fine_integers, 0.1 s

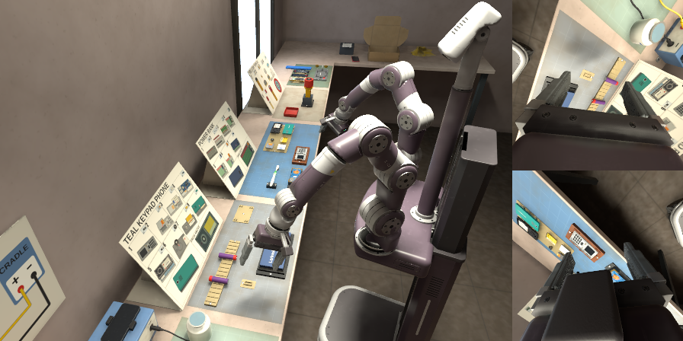R 401 -376 945, 35 -19 -91, -82 41 -40, 94. L 347 447 952, 29 26 -92, 77 51 38, 94. Base. Camera -9 1114 1795, 39 -73 -56, -89 -46 -2
40092,-37565,94523,-15147,24591,-5302,9400,34671,44652,95229,13782,26118,5521,9396,0,0,0

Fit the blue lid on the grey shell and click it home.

done
